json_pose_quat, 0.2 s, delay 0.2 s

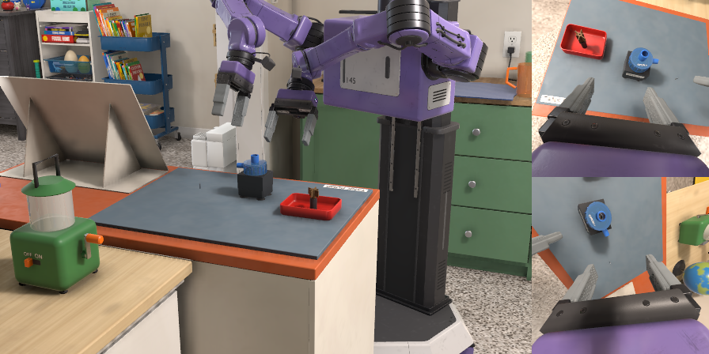R 564 -83 192, 44 13 -89, 85 26 46, 86. L 451 2 132, 61 25 -75, 39 -92 0, 88. Base. Camera 1650 1157 568, -66 -68 -31, -71 70 -2
{"right": {"position": [0.564, -0.083, 0.192], "rotation": [0.142, 0.576, 0.782, 0.190], "gripper": 0.086}, "left": {"position": [0.451, 0.002, 0.132], "rotation": [0.068, -0.916, -0.185, -0.349], "gripper": 0.088}, "base": [0.000, 0.000, 0.000]}

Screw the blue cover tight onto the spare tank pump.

{"right": {"position": [0.565, -0.095, 0.198], "rotation": [0.163, 0.571, 0.774, 0.220]}, "left": {"position": [0.446, 0.007, 0.143], "rotation": [0.064, -0.927, -0.186, -0.320]}}
